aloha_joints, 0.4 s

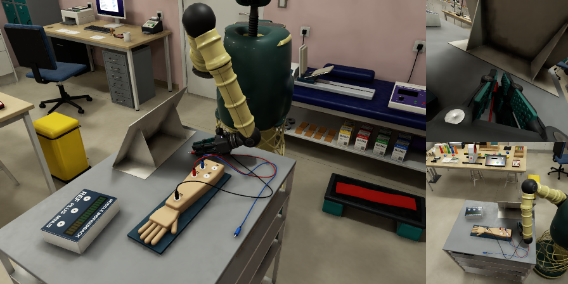R joints 129 -9 36 125 -68 -93 2, 500 -129 30, 11 -93 -35, -99 -12 0, 12. Torso joints 580. Base. Camera 1581 256 800, -81 -24 -54, -28 96 -1
[2.255, -0.164, 0.633, 2.186, -1.184, -1.618, 0.039, 0.10, 0.580, 0.000, 0.000, 0.000]

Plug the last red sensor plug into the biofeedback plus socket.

[2.307, -0.135, 0.645, 2.199, -1.188, -1.616, 0.000, 0.00, 0.580, 0.000, 0.000, 0.000]
